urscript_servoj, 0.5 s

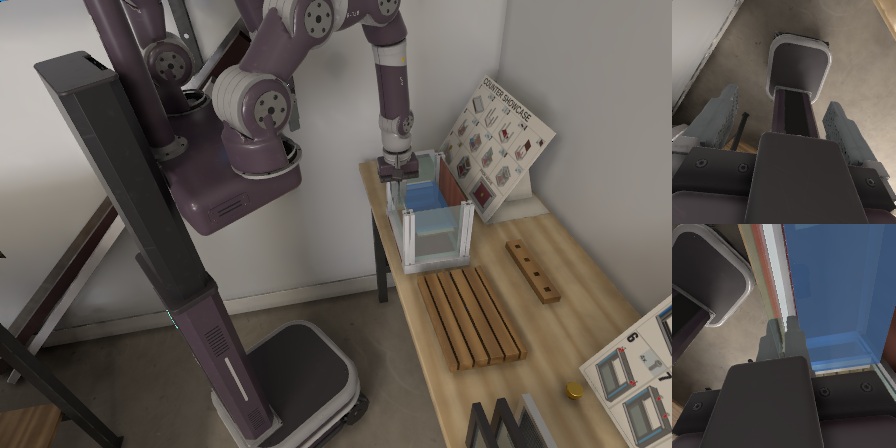R joints -1 49 31 94 -4 5 -51, 402 -182 148, 0 0 -100, 82 -57 0, 8. L joints -14 1 40 125 0 15 14, 289 132 323, 0 0 -100, 0 -100 0, 94. Torso joints 861. Base. Camera -227 -806 813, 43 64 -64, 76 -63 -12
servoj([-0.0241, 0.8610, 0.5461, 1.6471, -0.0613, 0.0873, -0.8837]) # right
rq_move(233) # right
servoj([-0.2437, 0.0132, 0.7010, 2.1740, -0.0039, 0.2534, 0.2474]) # left
rq_move(0) # left
set_torso([0.861])
set_base([0.000, 0.000, 0.0000])

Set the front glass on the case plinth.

servoj([-0.0228, 0.8699, 0.5485, 1.6409, -0.0693, 0.0828, -0.8760]) # right
rq_move(254) # right
set_base([0.000, 0.000, 0.0002])
